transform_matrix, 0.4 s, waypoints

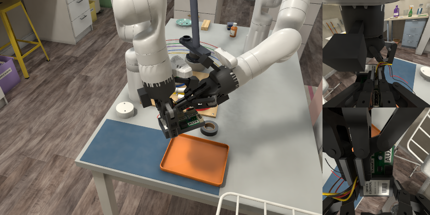R 424 -431 189, 17 13 -98, 96 -25 14, 64. L 410 -376 222, -18 -91 -38, -96 24 -14, 6. Camera 836 -709 670, -64 40 -65, 53 85 0
right matrix: 0.224 0.959 0.175 0.424 0.961 -0.247 0.126 -0.431 0.164 0.140 -0.977 0.189; gripper: 0.064
left matrix: -0.221 -0.959 -0.175 0.410 -0.338 0.244 -0.909 -0.376 0.915 -0.142 -0.379 0.222; gripper: 0.006

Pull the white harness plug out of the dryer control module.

right matrix: 0.226 0.958 0.177 0.424 0.961 -0.249 0.119 -0.430 0.158 0.143 -0.977 0.187; gripper: 0.055
left matrix: -0.208 -0.959 -0.193 0.411 -0.287 0.248 -0.925 -0.374 0.935 -0.137 -0.327 0.223; gripper: 0.000
